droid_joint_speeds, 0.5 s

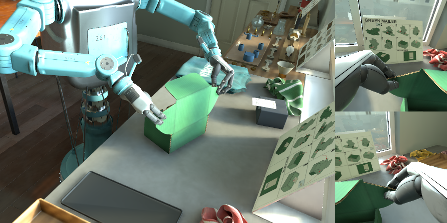R joints 85 50 -90 105 34 -45 119, 614 -158 174, 32 63 -71, 89 -45 0, 0, tips 14 41 124, 21 53 125, 5 56 126. L joints 71 43 -69 99 38 -49 101, 627 124 174, 26 -66 -71, -93 -37 0, 0, tips 14 -39 124, 21 -50 126, 4 -54 125. Torso joints 314. Base. Camera 1117 -706 688, -55 63 -55, 72 69 8

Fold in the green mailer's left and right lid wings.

[-0.22, -0.22, 0.10, 0.38, -0.58, -0.99, 0.84, 1.00, 0.004, 0.000, 0.000, 0.001, 0.002, 0.000, -0.001, -0.004, -0.001, -0.25, -0.19, 0.08, 0.42, -0.81, -0.82, 0.88, 1.00, 0.002, -0.002, -0.001, 0.000, 0.000, 0.000, 0.000, 0.002, -0.002, 0.000, 0.000, 0.000, 0.000]
